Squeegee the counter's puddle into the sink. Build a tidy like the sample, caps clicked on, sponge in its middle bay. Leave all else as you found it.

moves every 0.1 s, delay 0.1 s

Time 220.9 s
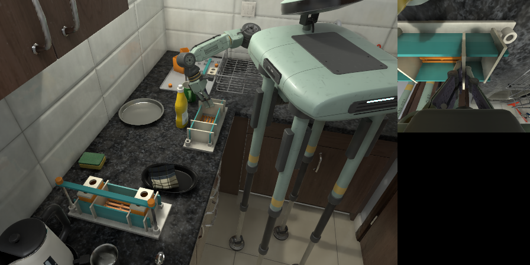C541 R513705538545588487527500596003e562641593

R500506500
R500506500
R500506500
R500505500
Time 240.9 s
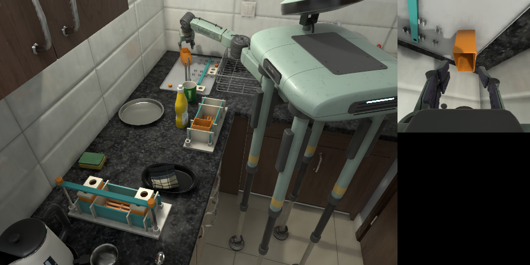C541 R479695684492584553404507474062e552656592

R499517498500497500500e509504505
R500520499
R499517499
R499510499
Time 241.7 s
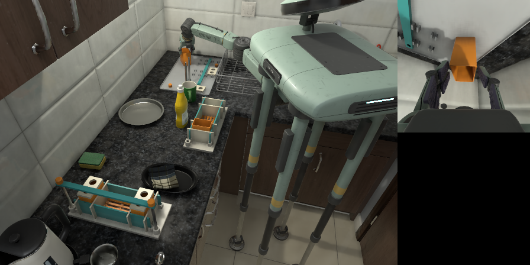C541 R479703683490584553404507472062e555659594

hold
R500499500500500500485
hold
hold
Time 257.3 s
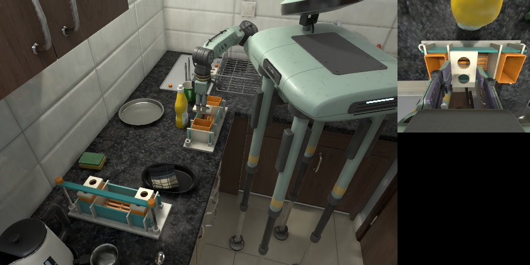C541 R503692513500600501527499596050e556637588

R495501487
hold
hold
R500500500
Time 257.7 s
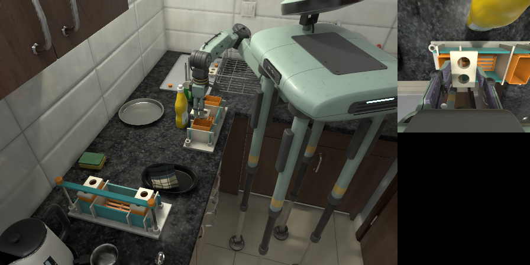C541 R502692508500600500527500596050e548639585

R500500498
R501503489500499502500
R503506479501499505500
R504508475501500506500
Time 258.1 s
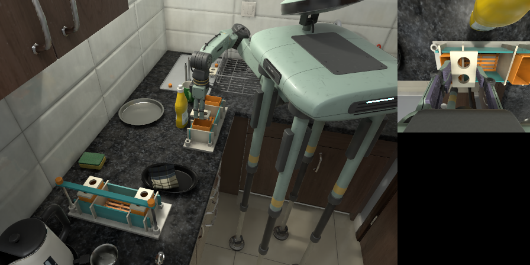C541 R502693504497600501526500596050e545639584

R504507477501500505500e483501490
R502507487e485511495
R501506495e490514499
R502504499e496510501
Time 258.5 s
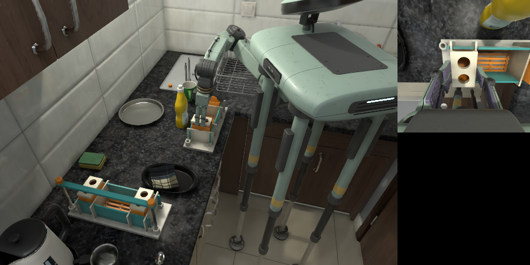C541 R503696498493600502526500596050e540641581

R504502499
R502501500500500498500
R500501500499500496500
R498503501498500495500
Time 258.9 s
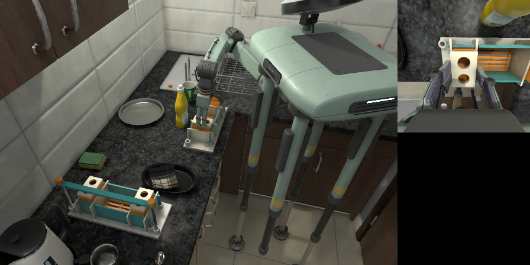C541 R504697498494600502526500596050e539642581

R499504501499500496500
R499503500
R499502500500500499500
R500501500
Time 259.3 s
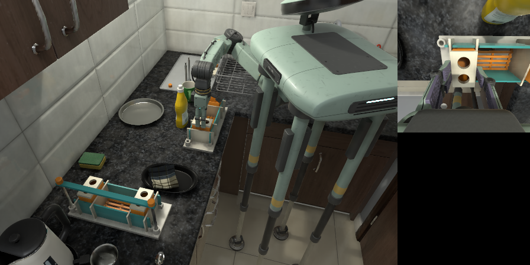C541 R503698498500600500526500596050e538644581

R500501500
R500501500500500500510
R500501500500500500508
hold
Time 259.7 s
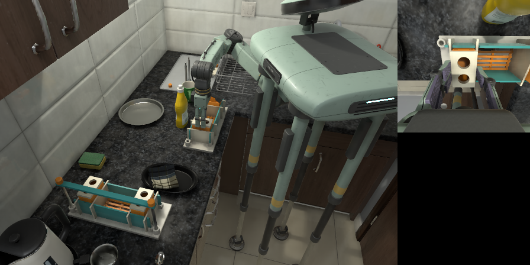C541 R503698498500600500526500596053e538644581

hold
hold
hold
R500498500
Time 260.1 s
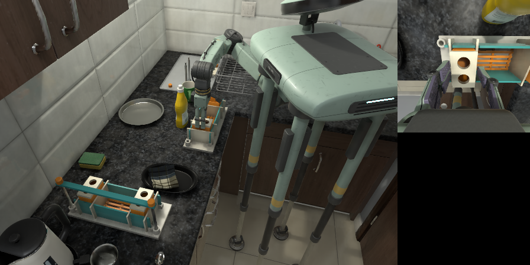C541 R503698498500600500526500596059e538644581

R500488502
R501478507500502501500
R503478524500507501500
R504484541501512500500
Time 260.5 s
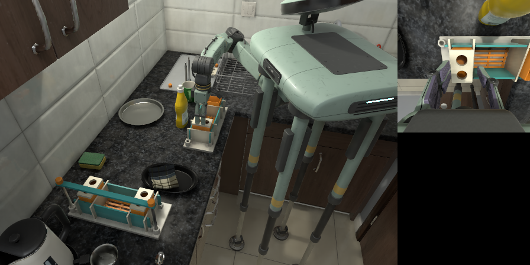C541 R504692500499600500528500596059e539642581

R506491555501516500500
R506496559501517500500e552505526
R507498562502518501500
R507498562502518501500
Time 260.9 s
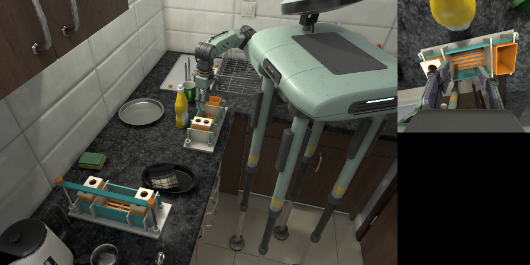C541 R506689522499600501549500587059e557644591

R507498561502518500500
R507499562502518500500e554491506
R507499563502518500500e552486501
R507498561502517501500e544493500
